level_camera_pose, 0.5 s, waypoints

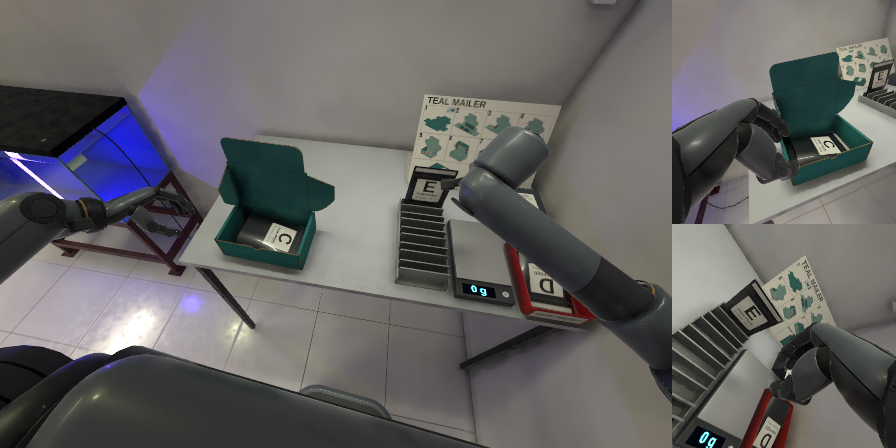R 327 431 401, 34 94 -7, 18 1 98, 30, tips 17 23 124, 26 70 125, 6 70 125, -15 71 121. L -350 460 363, 51 86 6, -18 18 -97, 40, tips 17 -19 123, 26 -75 125, 6 -75 124, -15 -75 121. Base. Camera 1463, 0 79 61, 100 0 0
R582608350534594493518501598030t500500500i500500500m500500500r500500500 L412615341551586506482518403040t500500500i500500500m500500500r500500500 B500500500

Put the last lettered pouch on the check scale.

R570611391534594493518500598030 L412615341552585506482518403040
